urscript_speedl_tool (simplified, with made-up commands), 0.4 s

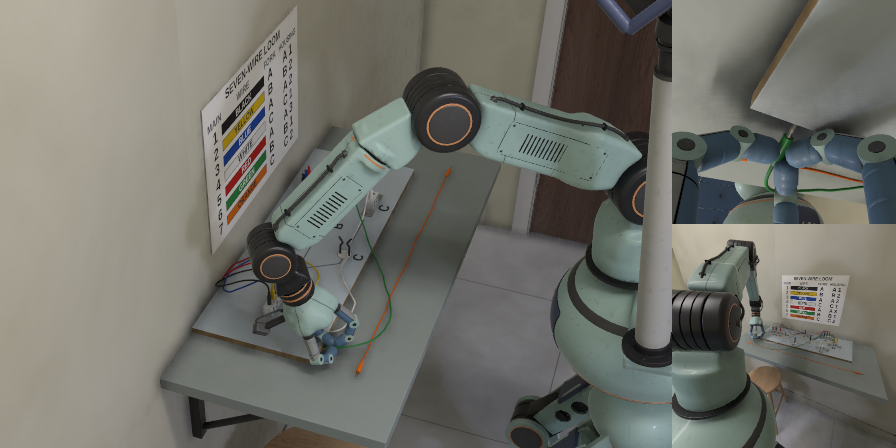R 22 1239 1261, 42 90 7, 29 -21 93, 4, tips 0 -12 132, 7 6 131, -6 5 132. Base. Camera 1254, 1 61 79, 100 -2 0

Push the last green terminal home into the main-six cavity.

speedl(in_tool([0.028, -0.008, -0.031, 0.16, 0.34, -0.07]), a=5)
rq_move(255)
set_thumb([0.000, 0.000, 0.000])
set_index([0.000, 0.000, 0.000])
set_middle([0.000, 0.000, 0.000])
set_base([0.000, 0.000, 0.000])
